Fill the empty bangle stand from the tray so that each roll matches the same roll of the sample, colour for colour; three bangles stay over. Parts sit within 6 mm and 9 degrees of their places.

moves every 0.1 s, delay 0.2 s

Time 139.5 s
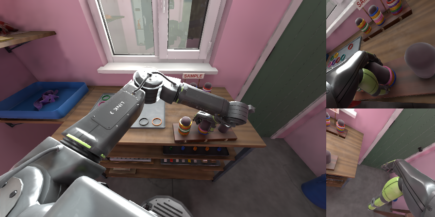C543 R632539292499600499538501592096t515488623i521606624m504606625r487607622l472604602e632537212 L556610339500600500531500405056t515491624i521420625m504420625r487427622l472409609e490544325 E523543

L496449501t500499500i500498500r500491500l500502501
L486447504t500498500i500498500l500502501
L476451508e475469502
L464459512500499500500e466468503
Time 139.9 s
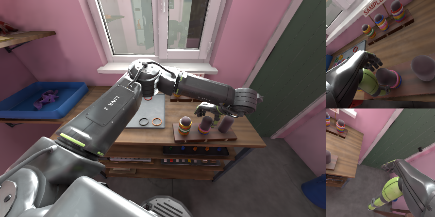C543 R632539292499600499538501592096t515488623i521606624m504606625r487607622l472604602e632537212 L555595339500600500531500405062t515493624i521416625m504416625r487418622l472410609e488536325 E523543

L455469515e459473504
L450478517e453475502
L448484518499499500500e451482501
L447490519m500499500l500499500e450492502
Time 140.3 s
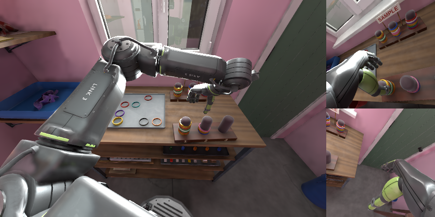C543 R632539292499600499538501592096t515488623i521606624m504606625r487607622l472604602e632537212 L539576345500600500531500405062t515492624i521415625m504415625r487415622l472410609e467521327 E523543

L447494519500499500500
L446497519500498501500
L445499519
L446502518500499500500
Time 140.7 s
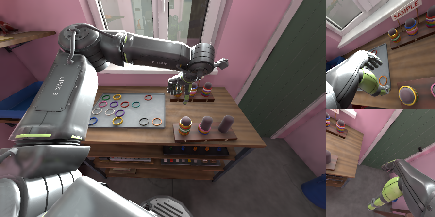C543 R632538292499600499538501592096t515488623i521606624m504606625r487607622l472604602e632537212 L517573353501600500533500406062t515492624i521415625m504415625r487415622l472410609e445519327 E523543

L446503518500498500500
L446505519
L447507519500498500500
L447509518
